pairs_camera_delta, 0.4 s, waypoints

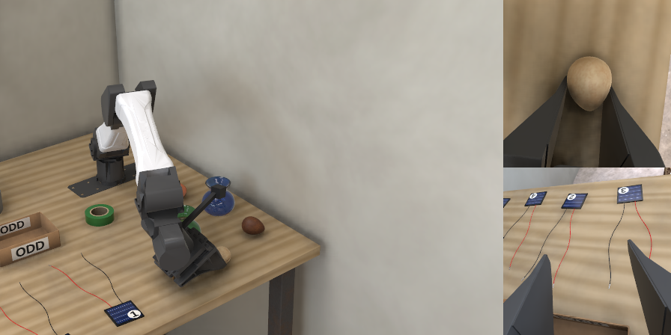R -672 191 1401, 81 55 -22, -51 46 -73, 75. L -70 181 1662, 39 62 68, 59 40 -70, 36. Camera 962, 1 -88 -47

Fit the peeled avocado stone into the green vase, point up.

L: position x=-2 y=-4 z=+0 rotation rx=-0.7 ry=-1.2 rz=-0.1 grip=-2
